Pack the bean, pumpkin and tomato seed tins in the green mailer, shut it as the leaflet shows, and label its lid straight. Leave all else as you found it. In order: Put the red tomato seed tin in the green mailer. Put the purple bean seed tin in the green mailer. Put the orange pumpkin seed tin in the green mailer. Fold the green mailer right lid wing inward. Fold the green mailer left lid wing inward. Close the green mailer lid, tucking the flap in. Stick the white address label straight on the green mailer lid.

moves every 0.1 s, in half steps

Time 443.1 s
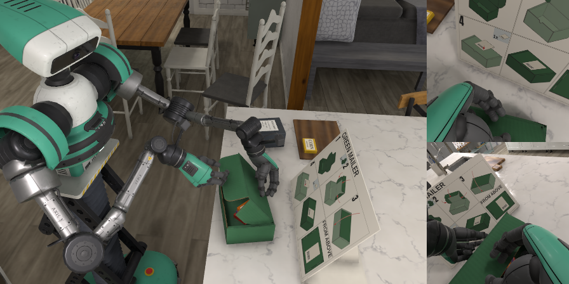C539 R504691451561556556553524418024t515527625i524566625m506566625r490540566l478539560e418692381 L541711449490579439433449446024t515473624i523434625m507433625r490460566l478461559e468681521

R508492498500492500500 L497500499500492500500
R522474494500474500500 L494502501500474500500
R520478491499468498500 L491502500500468500500
R498510492499478498500e479488468 L492502497500480500500
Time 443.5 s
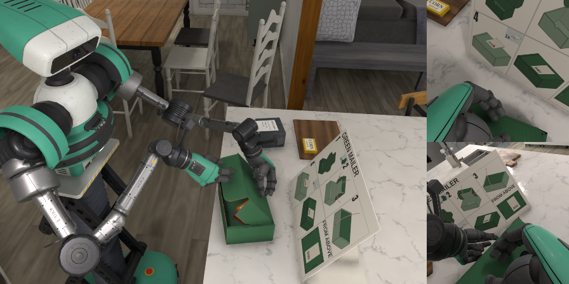C539 R507689450552556565565523428024t515527625i524566625m506566625r490540566l478539560e418689378 L540711449500579438442449436025t514473624i523434625m507433625r490460566l478461559e467683521

R482546495e466506478 L494502496
R481562498e464514488 Lt501500500l501500500
R489566501e469516494 L496502500
R501564502
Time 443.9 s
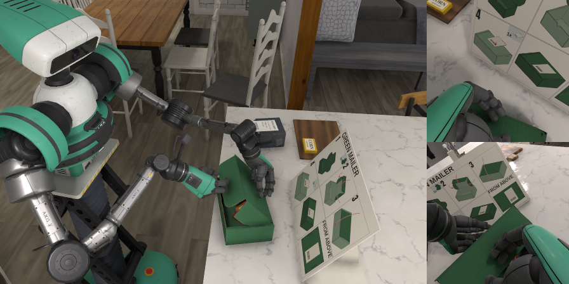C539 R504701450551556565566523429024t515527625i524566625m506566625r490540566l478539560e412691374 L539712449500579438443449436025t514473624i523434625m507433625r490460566l479461559e466683520

R509560500 L498502501
R513552500m500501501 L498502501
R515542500 L496502500
R519534502 L496502500l500500501
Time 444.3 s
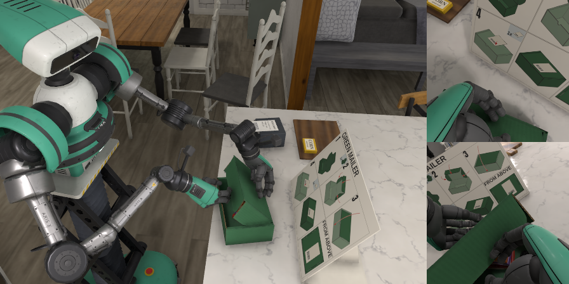C539 R506711450551556565566523429023t515527625i524565625m506566626r490540566l478539560e409694376 L539712449500579438443449435025t514473624i523434625m507433625r490460566l479461559e466684521

R516524501 L496502500
R510512502i500502501
Ri500503502
Ri500504502
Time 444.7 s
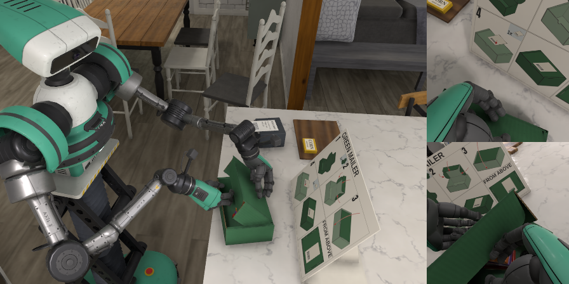C539 R508713450551556565566523429023t515527625i524564625m506567626r490540566l478539560e409695377 L539712449500579438443450436025t514473624i523434625m507433625r490460566l479461560e466684521

Ri500504501
R495502498i500505501 L496504500500498500500l499500500
R483504492501498502500i500505500e487492482 L489508501500494500500e498504510
R476508491500496500500 L486512498e498502514
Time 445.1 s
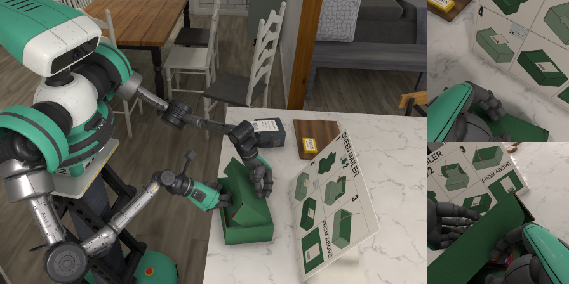C539 R506714449550556566567524429024t515527625i523566625m506567626r490540566l478539560e408694376 L538713449502579439444450434025t515473624i523434625m507434625r490460566l479461560e466684521

R480508496 L486512498e500500515
R486508498 L490512498e501500511
R490506498 L493512499
R490504498 L493512499m499499501
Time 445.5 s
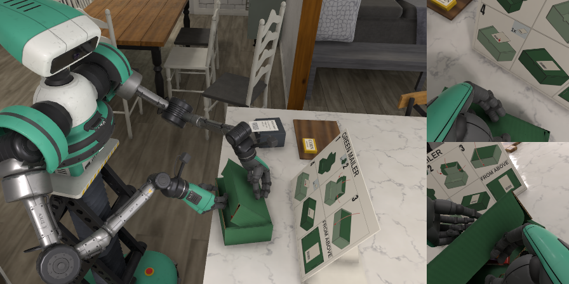C539 R503716449550556566567523430024t515527625i523567625m506567626r490540566l478539560e405694374 L537713449502579438444450434024t515473624i523434625m507435624r490460566l478461560e466683524

R488504499i501503501 L492514497l501500500
R481500498 L490514498m498498502
R472498497 L490514498m498497503
R463494495i501502500 L492514497m499495503
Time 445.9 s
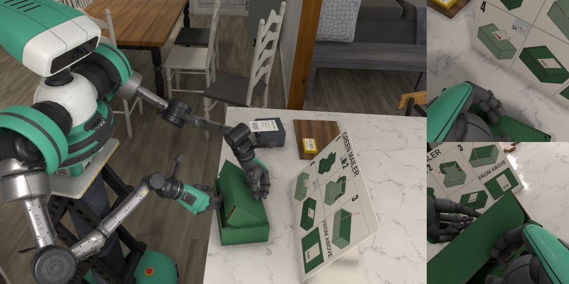C539 R498716448550556566567523430025t515527625i524568626m506567626r490540566l478539560e402694372 L536714449502579438444450434023t515473624i523434625m506437624r490460566l479461560e465684524

R451490494 L495512498m499494503
R454488495i500501500 L495514498m499493503
R472494497 Lm499492504
Ri500499500 Lm500491504
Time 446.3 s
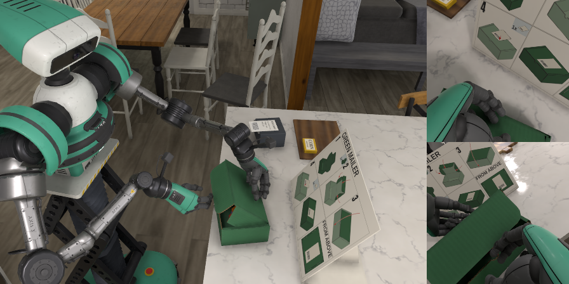C539 R490714448550556566567523430025t515527625i524569626m506567626r490540566l478539560e397694369 L536714449503579438444450434023t515473624i523434625m506437624r490460566l479461560e465684524

hold
Ri500498500 Lm500490504
R493492494e499488487 L495514498m500489505
R475478485501496502500i499499500e487476473 Lm500488505
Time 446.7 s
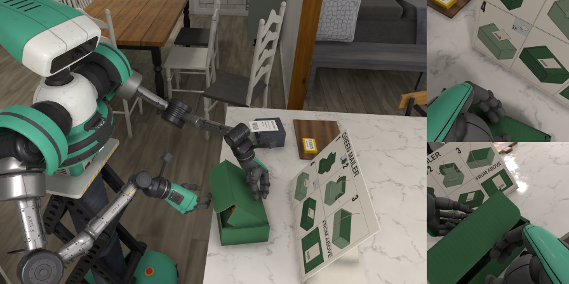C539 R489713447550556566568523430024t515527625i524567626m506567626r490540566l478539560e397693369 L536714449503579438444450434023t515473624i523434625m506437624r490460566l479461560e465684524

R473458475e485468463 Lm500487505
R492436468e499466465 Lm499486505
R522424466e520466476
R548426471500498500500e536472488 Lm499486505
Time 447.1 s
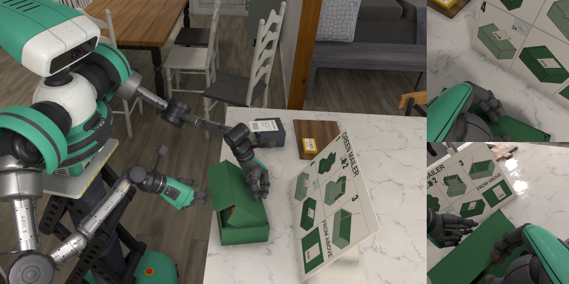C539 R488702442548556567568524431024t515527625i523566626m506567626r490540566l478539560e397686362 L536714449503579438444450434024t515473624i523434625m506436624r490460566l479461560e465684524

R571442478e549482502 Lm499486505
R589464488e560494516 Lm499485505
R596480493e563500526
R591488496e557500529
